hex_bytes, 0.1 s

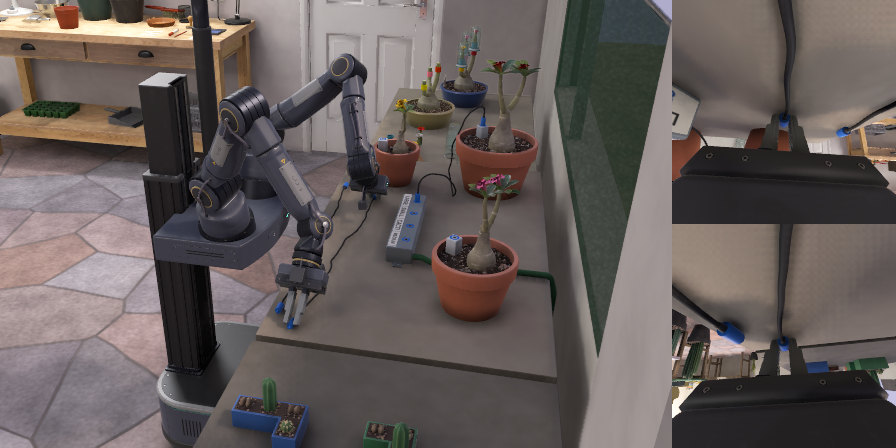R -98 918 1302, -22 70 -67, 95 0 -31, 13. L 123 918 1973, 23 70 68, -95 0 32, 13. Base. Camera 933, 0 46 89, 100 0 0

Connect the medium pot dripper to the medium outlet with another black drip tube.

7F180F7EE800800800FEF7F07FD7EE800800800FFF800800800
